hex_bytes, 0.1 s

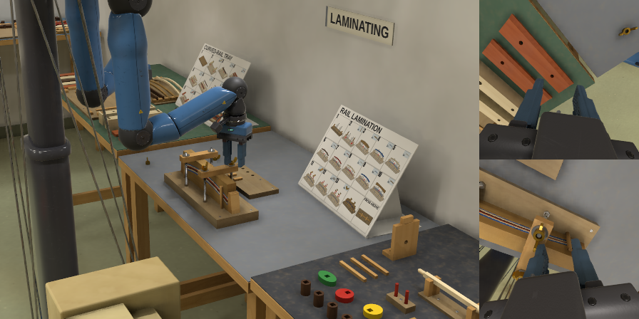R -9 774 1988, 0 100 1, 90 0 -44, 35. L -356 737 2521, 4 99 9, -40 10 -91, 44. Base. Camera 935, 0 36 93, 100 -1 0

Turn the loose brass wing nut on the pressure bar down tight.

89E7CC7FE7F98057B99E9800800800800800800880800800800
